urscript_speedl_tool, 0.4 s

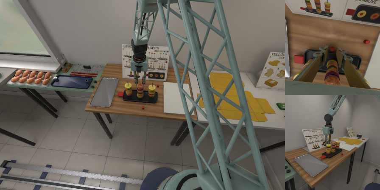R -20 712 698, 0 100 0, 99 0 -11, 34. Camera 787, 0 78 63, 100 0 0

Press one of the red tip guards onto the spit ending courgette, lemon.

speedl(in_tool([0.001, 0.000, 0.082, 0.00, 0.00, 0.00]), a=5)
rq_move(205)
